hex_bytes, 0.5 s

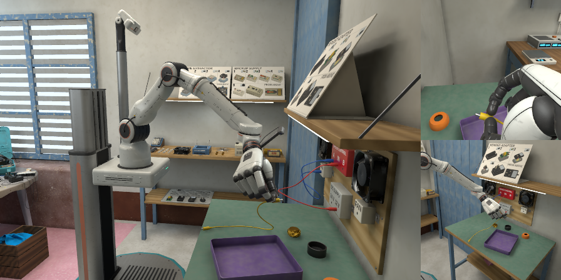R 198 341 825, 41 83 -38, -54 -12 -84, 0, tips 26 60 154, 31 84 156, 9 64 88, -14 62 79, -31 59 71. Base. Camera 1297, 0 18 98, 100 -1 0

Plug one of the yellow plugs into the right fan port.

CD37AEB6D8948A33E8FFE800800800800800800800800800800800800800800800800800800
